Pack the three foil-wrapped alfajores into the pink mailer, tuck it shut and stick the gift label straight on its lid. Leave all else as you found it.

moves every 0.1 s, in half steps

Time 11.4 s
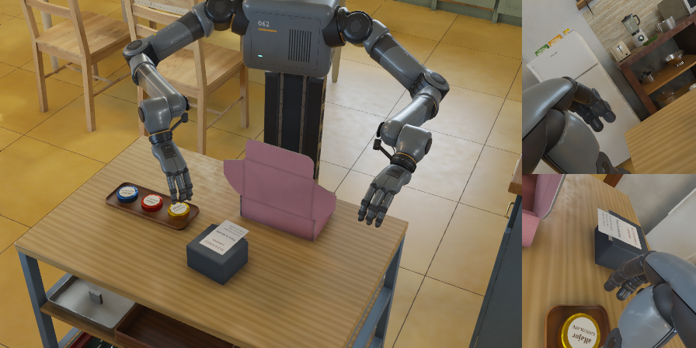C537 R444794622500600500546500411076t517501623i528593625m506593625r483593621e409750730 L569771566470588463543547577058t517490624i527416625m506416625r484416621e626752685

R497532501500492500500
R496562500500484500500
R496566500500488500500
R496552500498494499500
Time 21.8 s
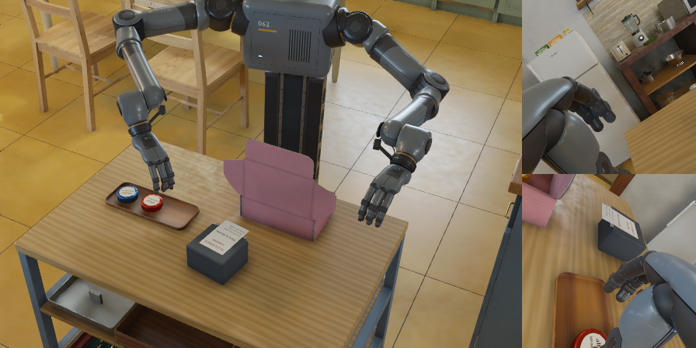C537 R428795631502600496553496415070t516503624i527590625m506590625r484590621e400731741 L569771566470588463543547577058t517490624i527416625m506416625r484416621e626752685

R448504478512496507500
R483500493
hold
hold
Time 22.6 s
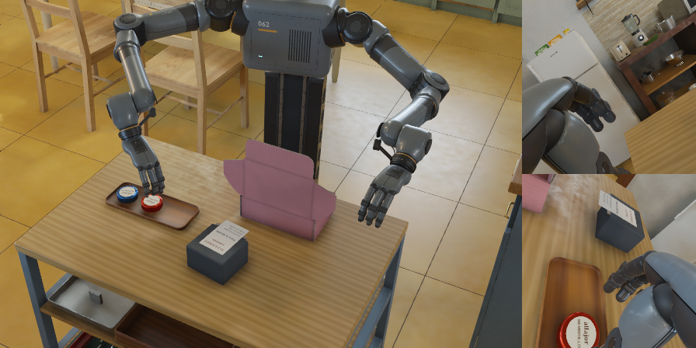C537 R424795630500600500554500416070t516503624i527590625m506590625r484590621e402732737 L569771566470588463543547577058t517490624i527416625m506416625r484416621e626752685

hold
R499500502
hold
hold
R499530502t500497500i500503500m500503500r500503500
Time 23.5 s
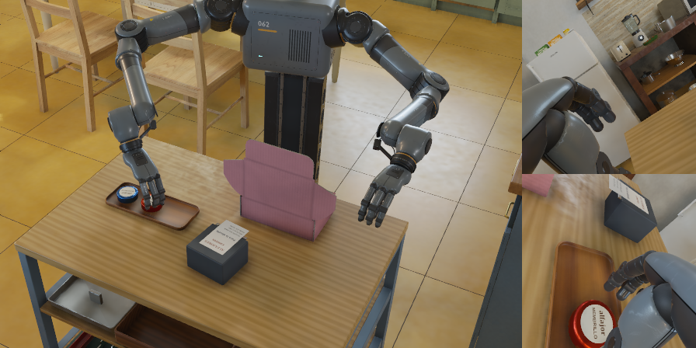C537 R423807630500600500554500416076t516500624i528593625m506593625r483593621e403738736 L569771566470588463543547577058t517490624i527416625m506416625r484416621e626752685

R502536501500500500500
R500520500
R500506500
hold
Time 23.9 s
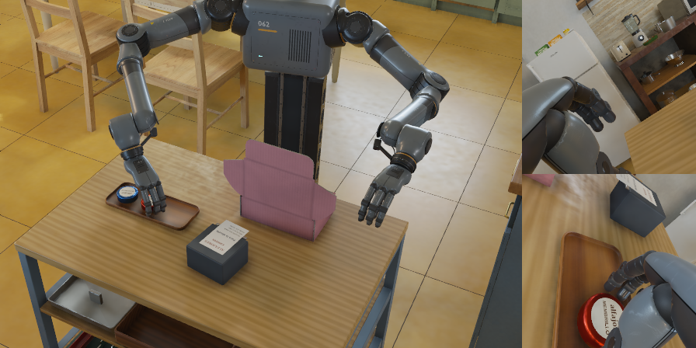C537 R423812630500600500554500416076t516500624i528593625m506593625r483593621e404740735 L569771566470588463543547577058t517490624i527416625m506416625r484416621e626752685

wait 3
R500498500
R500496500
hold
hold
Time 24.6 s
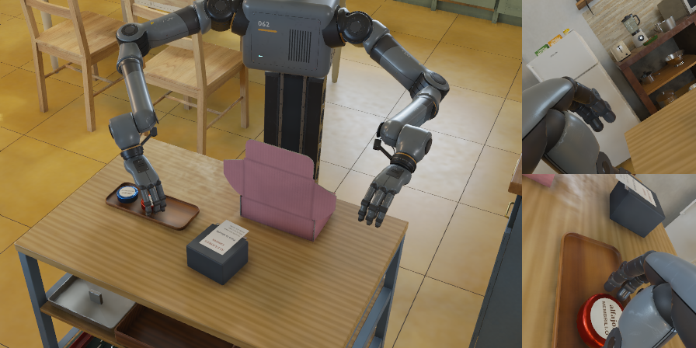C537 R423812630500600500554500416076t516500624i528593625m506593625r483593621e404740735 L569771566470588463543547577058t517490624i527416625m506416625r484416621e626752685

hold
Rt500506500i500496500m500494500r500495500
Rt500511500i499490500m500489500r501489500
Rt500512500i499490500m500488500r501489500
Rt500510500i499490500m500494500r501490500
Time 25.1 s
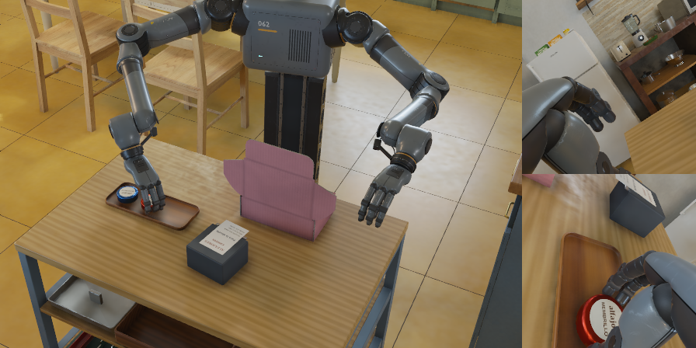C537 R423812630500600500554500416055t516511624i527583625m506582625r484582621e404740735 L569771566470588463543547577058t517490624i527416625m506416625r484416621e626752685

Rt500503500i500496500m500495500r500495500
Rt500499500i500501500m500499500r500496500
Rt501503500i500499500m500498500
Rt501508499i500497499m500498499
Rt501511499i500495499
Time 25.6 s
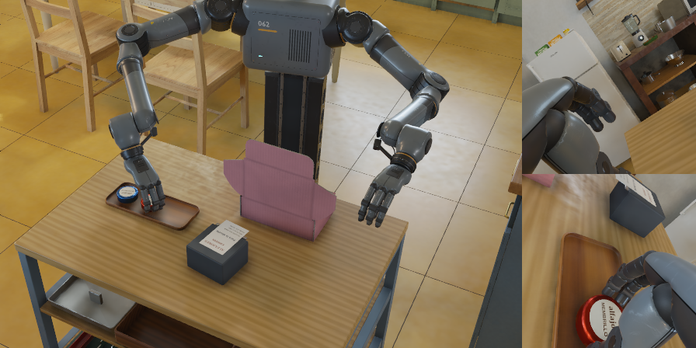C537 R423812630500600500554500416054t517511624i527582625m506581625r485577621e404740735 L569771566470588463543547577058t517490624i527416625m506416625r484416621e626752685

Rm500497499
R500482500t500510500i499493500m500494500r500497500
R500450500e494474503
R510428506498502499500t500510499m500494499e489462517
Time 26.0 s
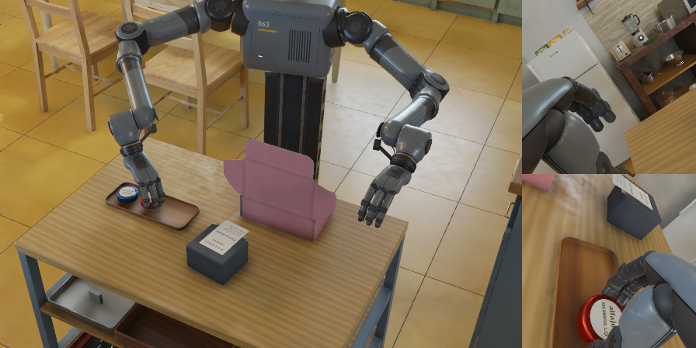C537 R423809630500600500554500416052t517513624i527581625m506581625r485576621e403737736 L569771566470588463543547577058t517490624i527416625m506416625r484416621e626752685

R531428515497502498500t501511499e487462523
R555444524495502497500
R579464530491504495500
R592480535490506494500
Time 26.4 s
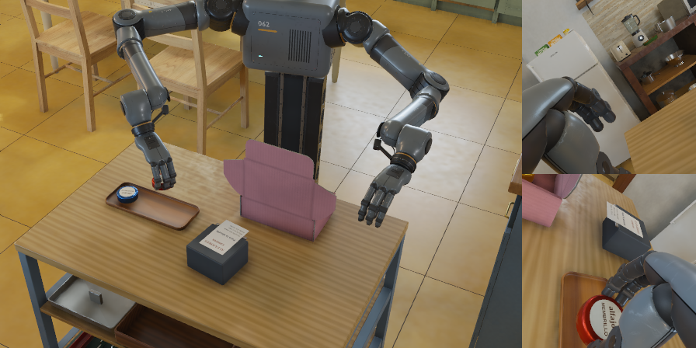C537 R435795635502600495552495415051t516513624i527580625m506580625r485574621e400730742 L569771566470588463543547577058t517490624i527416625m506416625r484416621e626752685

R595484539490506494500
R597484540490506494500
R598484538489506491500
R597482536489506491500
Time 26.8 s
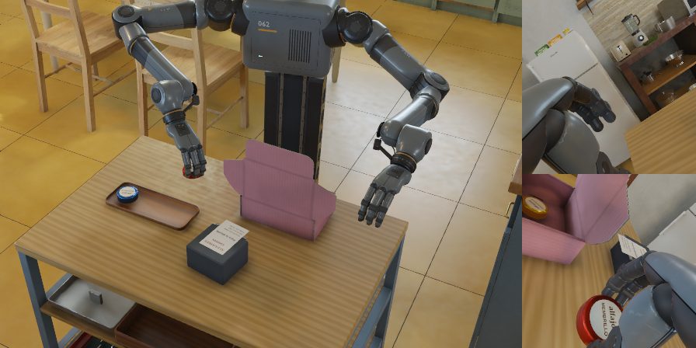C537 R456791643506599487548485413051t516513624i527580625m506580625r485574621e399731749 L569771566470588463543547577058t517490624i527416625m506416625r484416621e626752685

R599484532490506494500
R600484526493508496500
R600486517496508495500
R603488500498508499500
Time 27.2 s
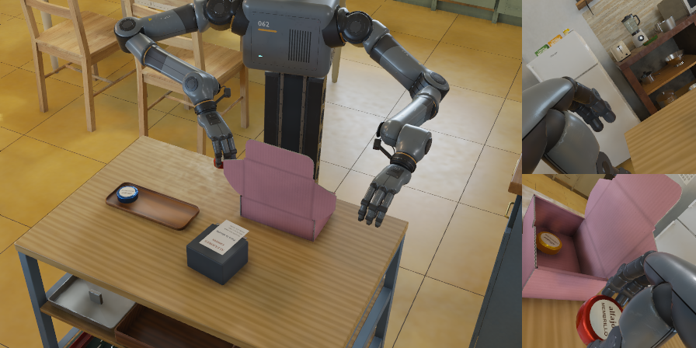C537 R478788649509598481542479412051t516513624i527580625m506580625r485574621e401742746 L569771566470588463543547577058t517490624i527416625m506416625r484416621e626752685

R601494483505508503500
R597498462511510504500e557542390
R588504444518510505500e569520380
R584506435519510506500e583506379
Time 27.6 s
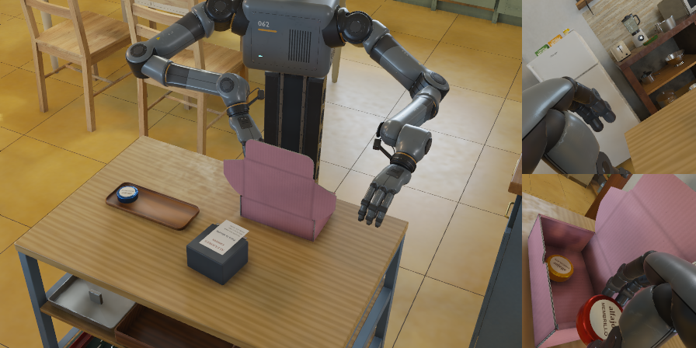C537 R497787644506599486536485408051t516513624i527580625m506580625r485574621e414752723 L569771566470588463543547577058t517490624i527416625m506416625r484416621e626752685

R582506431520510509500
R564504446517508507500
R530500475
R503500495
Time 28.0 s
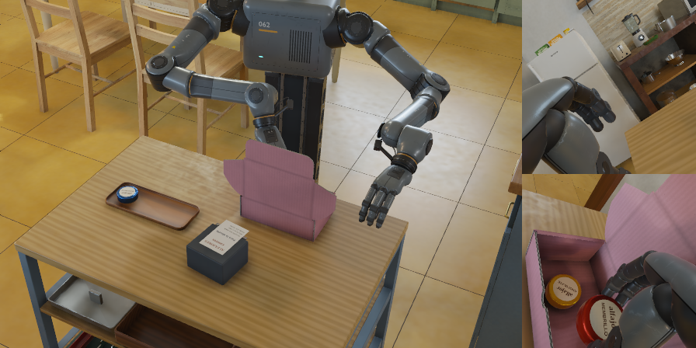C537 R513789632500600500531500405051t516513624i527580625m506580625r485574621e429751706 L569771566470588463543547577058t517490624i527416625m506416625r484416621e626752685

R495498502
hold
hold
hold
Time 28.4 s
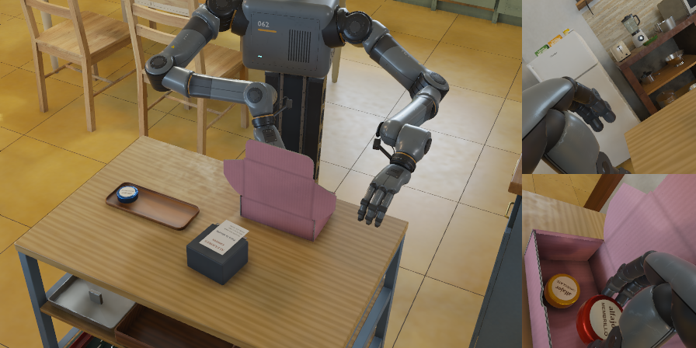C537 R513789632501600500531499405051t516513624i527580625m506580625r485574621e429751706 L569771566470588463543547577058t517490624i527416625m506416625r484416621e626752685

R501502498
hold
hold
hold
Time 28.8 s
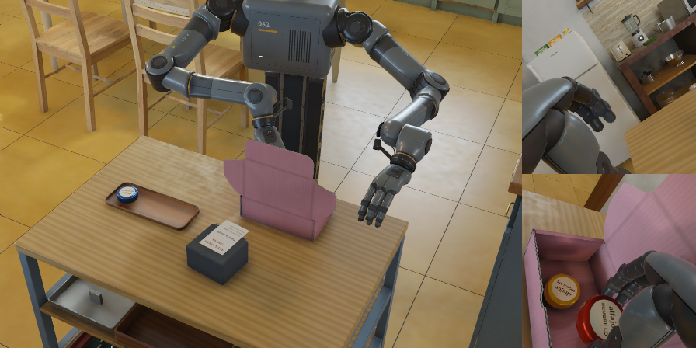C537 R513789632501600500531499405051t516513624i527580625m506580625r485574621e429751706 L569771566470588463543547577058t517490624i527416625m506416625r484416621e626752685

hold
R503538499
R504576497
R504588497
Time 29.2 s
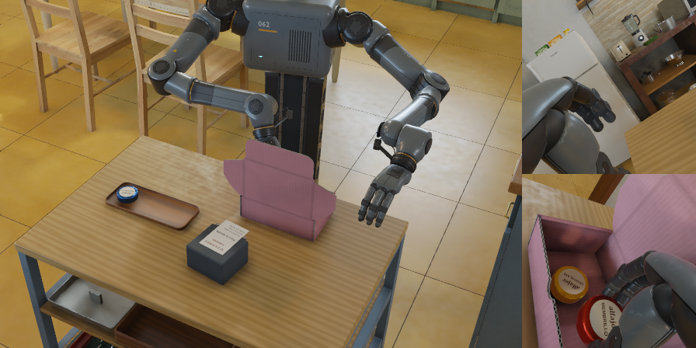C537 R513800631500600500531500405051t516513624i527580625m506580625r485574621e430755707 L569771566470588463543547577058t517490624i527416625m506416625r484416621e626752685

R503580499500502500500
R499566502e509522509
R499546502
R499524502
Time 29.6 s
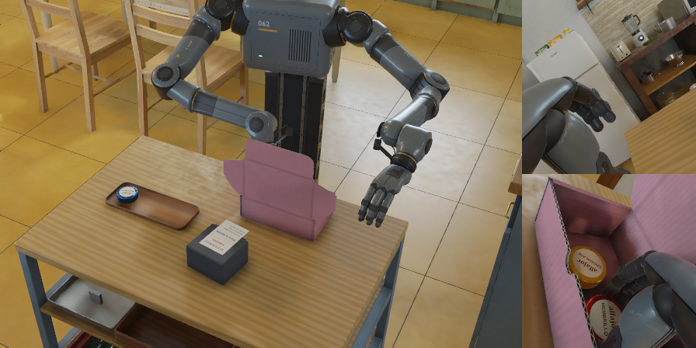C537 R513812631500600500530500405051t516513624i527580625m506580625r485574621e432760709 L569771566470588463543547577058t517490624i527416625m506416625r484416621e626752685

hold
R500502500
hold
Rt501508500i500496500m500497500 L500500500
Rt500503500i500499500m500499500
Rt500499500i500501500m500501500r500501500
Rt500499500i500501500m500501500r500502500
Rt500498500i500502500m500502500r500503500
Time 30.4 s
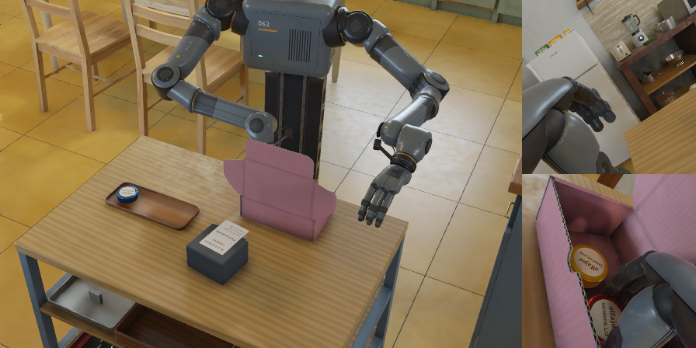C537 R513813631500600500530500405054t516511624i527582625m506582625r485575621e432761710 L569771566470588463543547577058t517490624i527416625m506416625r484416621e626752685

Rt500498500i500502500m500502500r500503500
Rt500495500i501506500m500506500r499507500
Rt501493500i501507500m500507500r499513500
hold
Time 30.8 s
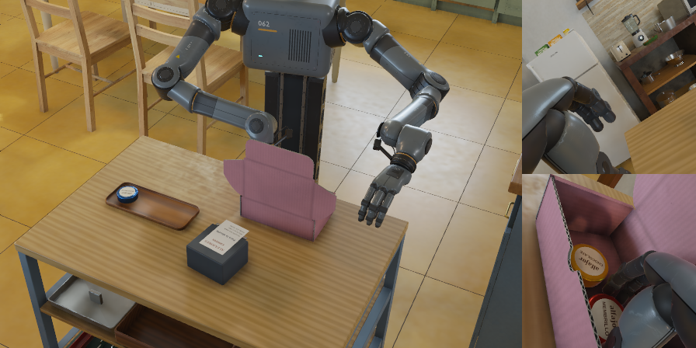C537 R513813631500600500530500405065t516506624i527587625m506587625r484583621e432761710 L569771566470588463543547577058t517490624i527416625m506416625r484416621e626752685

hold
R500492500t500499500
R500454500
R499414502
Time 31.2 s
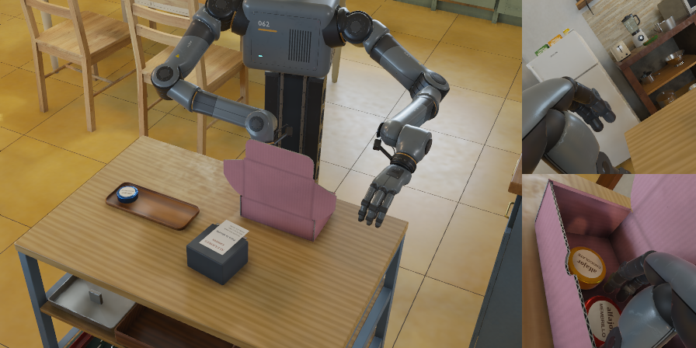C537 R513809631500600500530500405070t517503624i527590625m506590625r484590621e432760709 L569771566470588463543547577058t517490624i527416625m506416625r484416621e626752685

R496398503500498500500
R491404509e478452490
R465432531497494501500e454466520
R439468553494488499500e431484558
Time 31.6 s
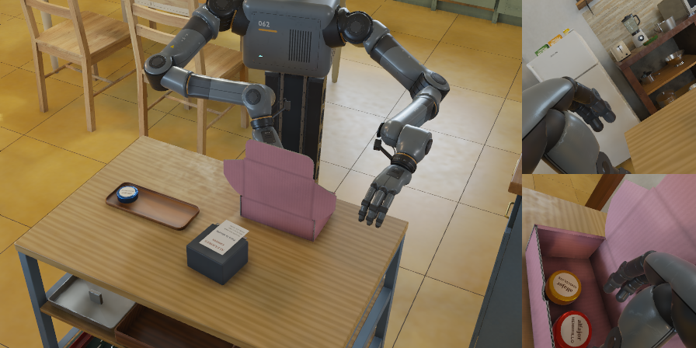C537 R510789634500600498532498405070t517503624i527590625m506590625r484590621e425751709 L569771566470588463543547577058t517490624i527416625m506416625r484416621e626752685

R422496566493486496500
R416508568493486496500
R411514558495486497500
R408514543498486499500
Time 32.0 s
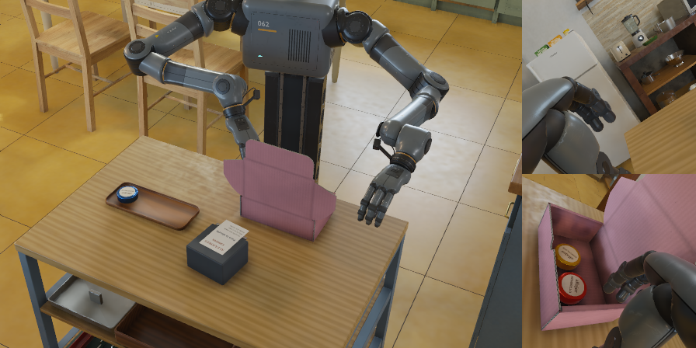C537 R492790647503600492542492410070t517503624i527590625m506590625r484590621e409748730 L569771566470588463543547577058t517490624i527416625m506416625r484416621e626752685

R402514528500488500500
R400512515501490498500
R397510504503492499500e473438561
R395508495503492502500e483442543
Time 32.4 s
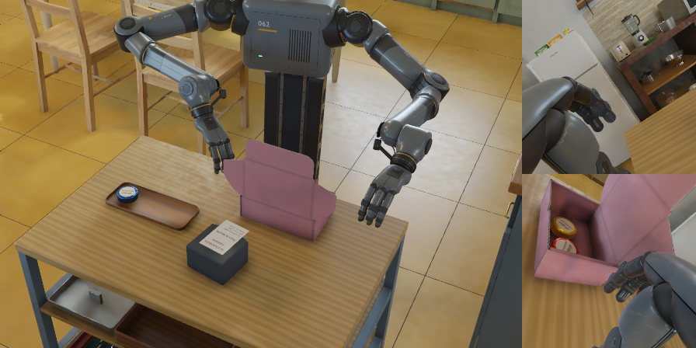C537 R472792651504600492548491413070t517503624i527590625m506590625r484590621e400737746 L569771566470588463543547577058t517490624i527416625m506416625r484416621e626752685

R396506486503492502500e491450525
R398504482503494502500
R398504482503494502500
R398504482503494502500
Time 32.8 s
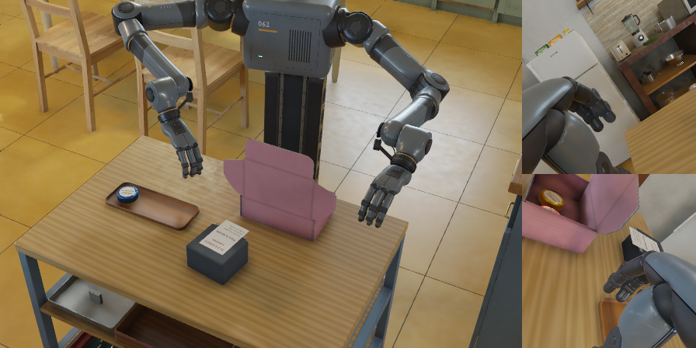C537 R449793647503600495553494416070t517503624i527590625m506590625r484590621e398728751 L569771566470588463543547577058t517490624i527416625m506416625r484416621e626752685

R398504482503494502500
R398504482503494502500
R398504482503492502500
R400506483505492503500
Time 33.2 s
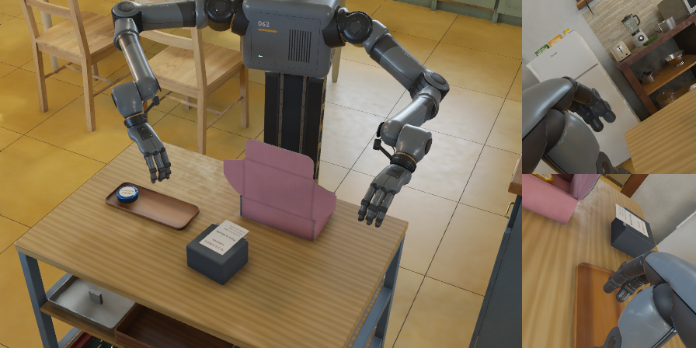C537 R427794643502600497557496418070t517503624i527590625m506590625r484590621e399728749 L569771566470588463543547577058t517490624i527416625m506416625r484416621e626752685

R399504480504494505500
R405502482503494504500
R441502490
hold
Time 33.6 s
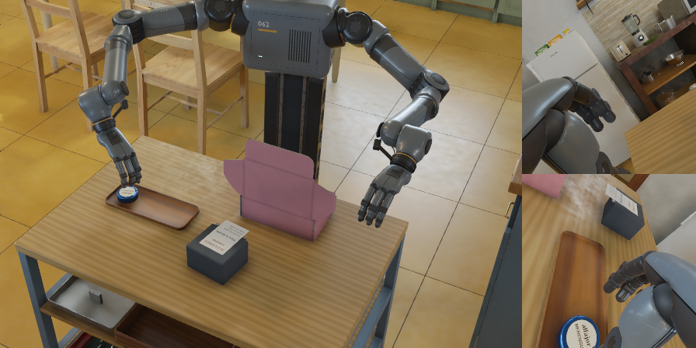C537 R405795639501600500561499421070t517503624i527590625m506590625r484590621e400732744 L569771566470588463543547577058t517490624i527416625m506416625r484416621e626752685

hold
hold
hold
hold
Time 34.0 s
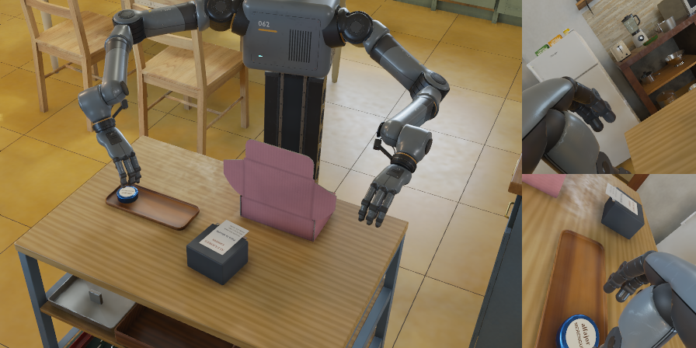C537 R405795639500600500561500421070t517503624i527590625m506590625r484590621e400732744 L569771566470588463543547577058t517490624i527416625m506416625r484416621e626752685

R497500501
R497500501
hold
hold
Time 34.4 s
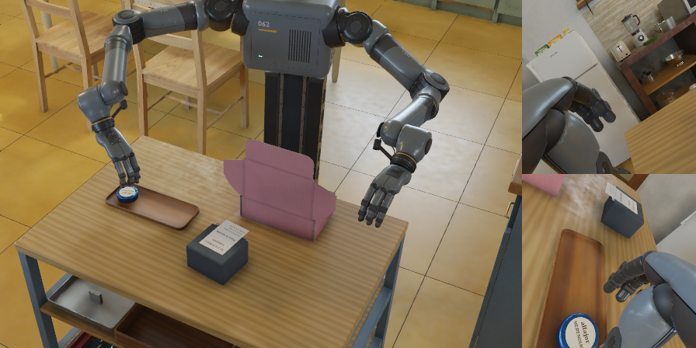C537 R405795639500600500561500421070t517503624i527590625m506590625r484590621e400732744 L569771566470588463543547577058t517490624i527416625m506416625r484416621e626752685

R500500500
hold
R499516502t500497500i500503500m500503500r500503500
R498546503e502512492
R498562503t500498500
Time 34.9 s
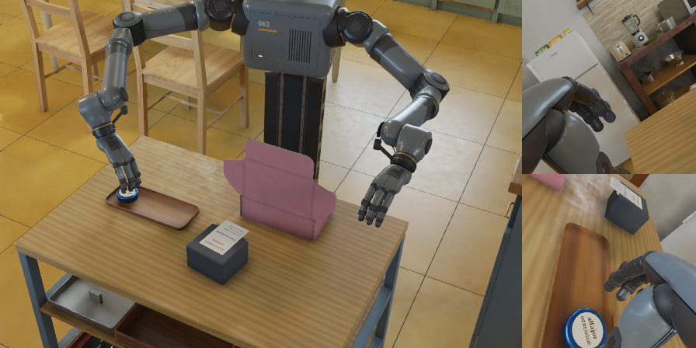C537 R405801640500600500561500421075t517500624i528592625m506592625r483592621e400734743 L569771566470588463543547577058t517490624i527416625m506416625r484416621e626752685

R497554501
R499546502
R499540502
R500530500
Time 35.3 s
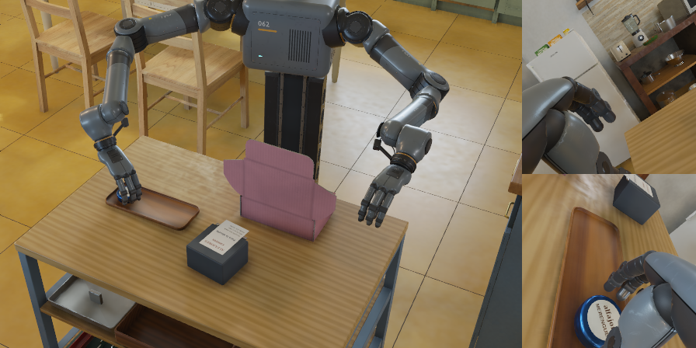C537 R404811640500600500561500421076t517500624i528592625m506593625r483593621e401738742 L569771566470588463543547577058t517490624i527416625m506416625r484416621e626752685

hold
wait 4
R502500501
hold
hold
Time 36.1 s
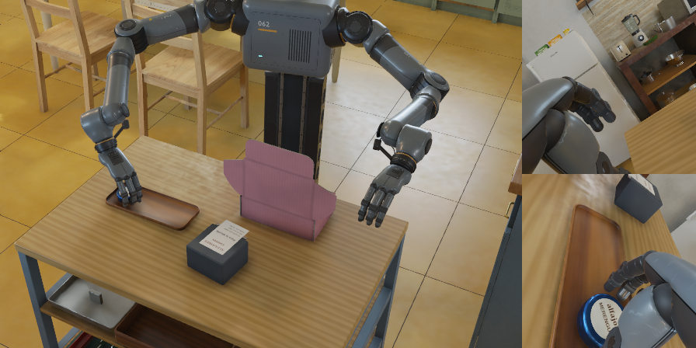C537 R404812640500600500561500421076t517500624i528592625m506593625r483593621e401739742 L569771566470588463543547577058t517490624i527416625m506416625r484416621e626752685

hold
Rt500505500i500496500m500495500r500495500
Rt500510500i499490500m500489500r501490500
Rt500511500i499489500m500488500r501489500
Rt500510500i499490500m500490500r501490500
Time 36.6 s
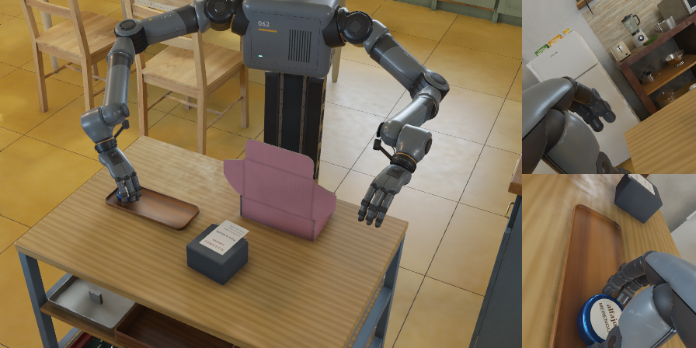C537 R404812640500600500561500421058t517509624i527584625m506583625r484584621e401739742 L569771566470588463543547577058t517490624i527416625m506416625r484416621e626752685

Rt500503500i500496500r500495500
Rt500499500i500500499m500499500r500495500
Rt500504500i500499500
Rt501509499i500497499m500499499
Rt501511499i500495500m500498499
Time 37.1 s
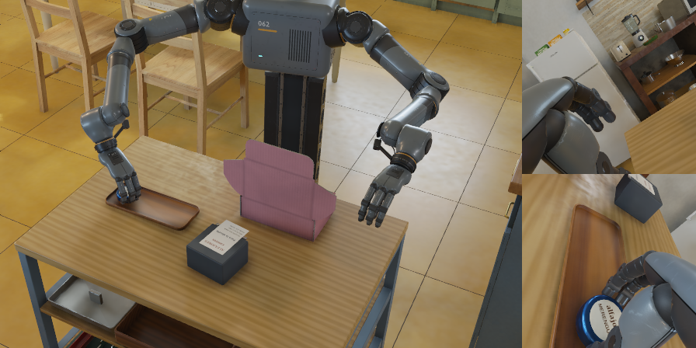C537 R404812640500600500561500421054t517511624i527581625m506581625r485576621e401739742 L569771566470588463543547577058t517490624i527416625m506416625r484416621e626752685

Rt500509499m500497499
R500480500t500510499i499492499m500494499r500497500
R500448500m500493499
R512428502498500499500
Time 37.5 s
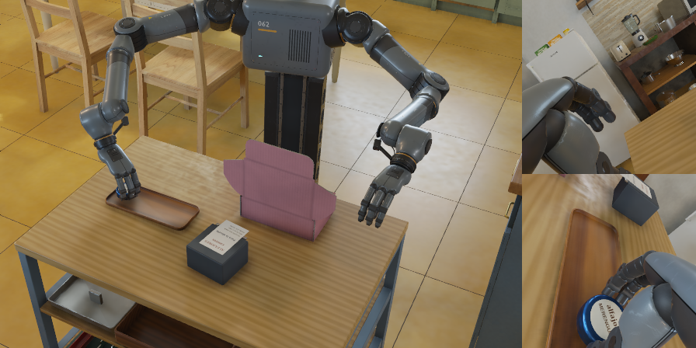C537 R404809640500600500561500421052t516512623i527580624m506581624r485575621e401737743 L569771566470588463543547577058t517490624i527416625m506416625r484416621e626752685

R537428507497502498500
R567446512496504495500e491462529
R590466516494506494500
R600482517491506495500
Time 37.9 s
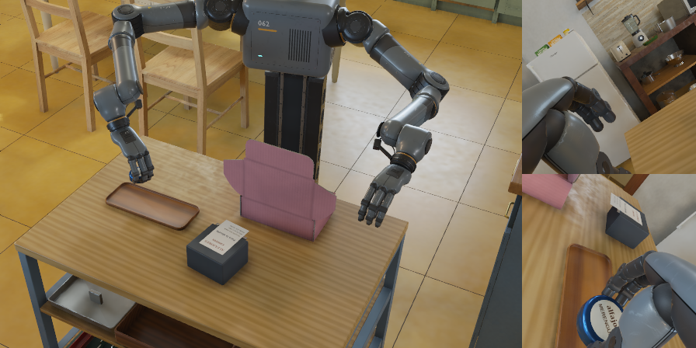C537 R418795642502600496559495419051t516512623i526579624m506580624r485573621e399729749 L569771566470588463543547577058t517490624i527416625m506416625r484416621e626752685

R605488517491506495500
R605488517492508493500
R605488517492508493500
R608486516492506493500
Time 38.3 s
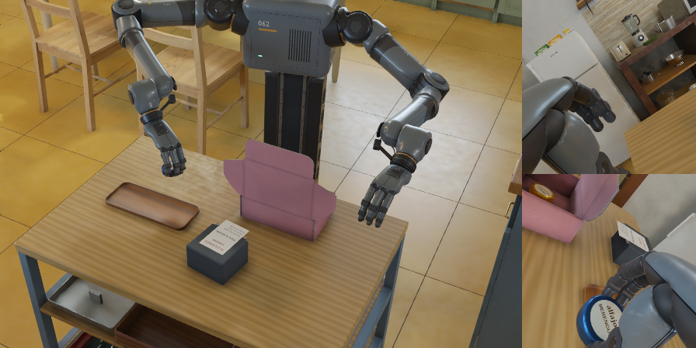C537 R441792646506599489554488417051t516512623i526579624m506580624r485573621e398727754 L569771566470588463543547577058t517490624i527416625m506416625r484416621e626752685

R608486516492506493500
R606486515490506494500t502511499m500496499
R607486514490506494500
R607486509491508495500
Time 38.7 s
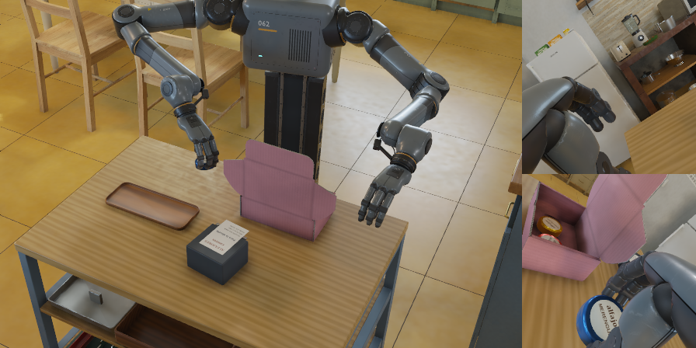C537 R465789649509598483550480416051t517512623i526579624m506580624r485573621e399734752 L569771566470588463543547577058t517490624i527416625m506416625r484416621e626752685

R606488502496510495500
R606490490499510497500e529570431
R604492478503510502500
R599498461509512505500
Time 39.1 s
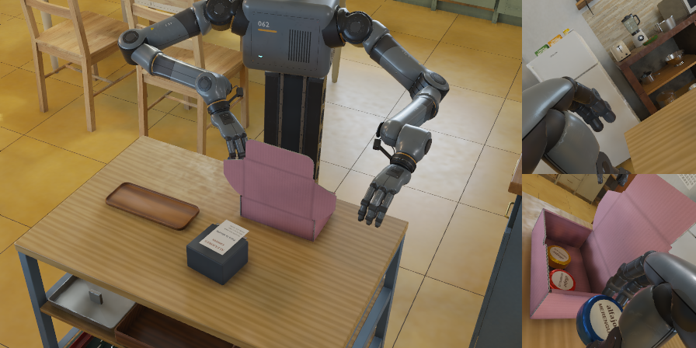C537 R488787648509598482543479412051t517512623i527579624m506580624r485573621e405749738 L569771566470588463543547577058t517490624i527416625m506416625r484416621e626752685

R595502445517514507500
R589506435520516509500
R586506431522516510500
R567504446518512508500
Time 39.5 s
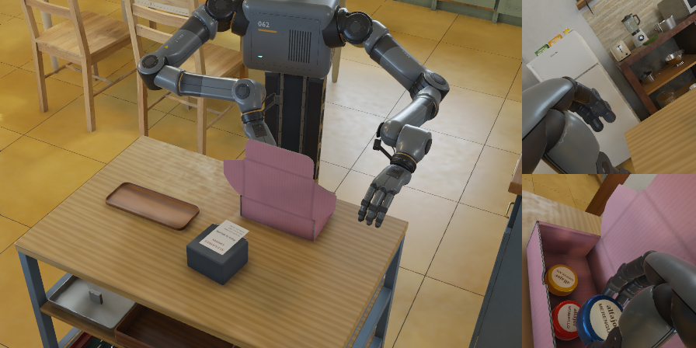C537 R509789635502600496533496406051t517512623i527579624m506580624r485573621e425755712 L569771566470588463543547577058t517490624i527416625m506416625r484416621e626752685

R531502474
hold
hold
hold
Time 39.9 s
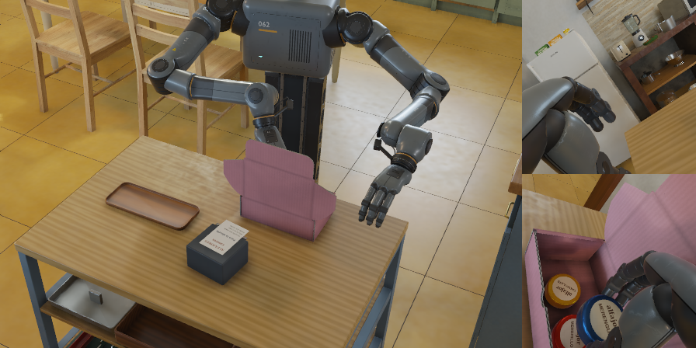C537 R513789632500600500531500405051t517512623i527579624m506580624r485573621e430754707 L569771566470588463543547577058t517490624i527416625m506416625r484416621e626752685

hold
R503500499
R503500499
hold
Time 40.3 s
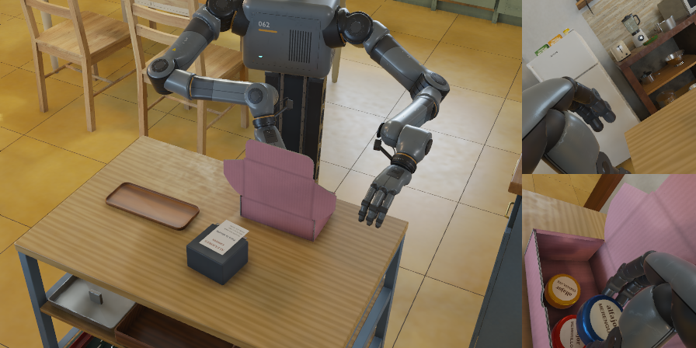C537 R513789632500600499531499405051t517512623i527579624m506580624r485573621e430754707 L569771566470588463543547577058t517490624i527416625m506416625r484416621e626752685

hold
Rt500511500i500494500
R500500500
R500506500
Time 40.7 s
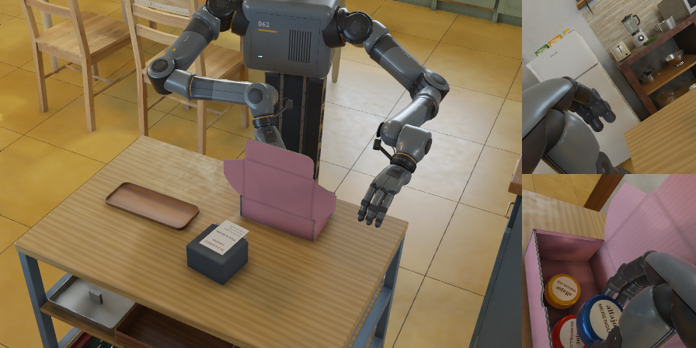C537 R513789632500600499531499405051t517512624i527579624m506580624r485573621e430754707 L569771566470588463543547577058t517490624i527416625m506416625r484416621e626752685

R501532498e503506502
R505558496
R502566497500502500500
R500560500
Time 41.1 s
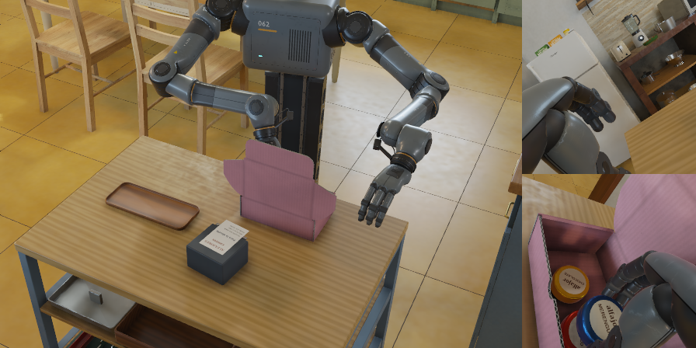C537 R513799631500600500530500405051t516512624i526579625m506580624r485573621e431758708 L569771566470588463543547577058t517490624i527416625m506416625r484416621e626752685

R500548500500500500500
R500536500
R499520502
hold
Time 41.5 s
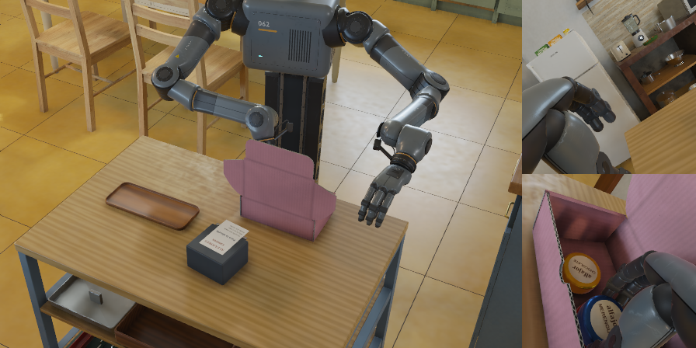C537 R513808631500600500530500405051t516512624i526579625m506580624r485573621e432761710 L569771566470588463543547577058t517490624i527416625m506416625r484416621e626752685

hold
Rt501505500i500497500m500498500 L468506517
R500494500t500499500i500499500m500499500 L439512532
R500454500i500501500m500501500r500501500 L427522537
